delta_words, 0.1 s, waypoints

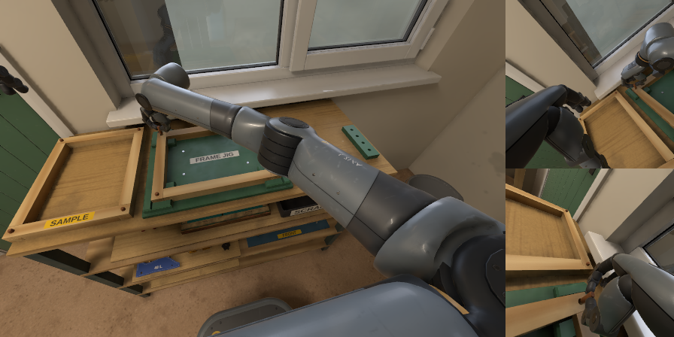R -313 432 535, -5 100 2, -86 -5 51, 0, tips 17 35 107, 25 55 108, 6 45 63, -14 42 56. L -428 183 292, 0 100 0, 24 0 -97, 96, tips 17 13 122, 29 -106 123, 6 -107 125, -18 -107 121. Base. Head -14 50. Camera 488, 0 77 64, 100 0 0

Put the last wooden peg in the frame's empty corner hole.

R down 5 near 1 tipleft 1t501504498i500495498m500500500r500500500 L right 0 B500500500 E504499
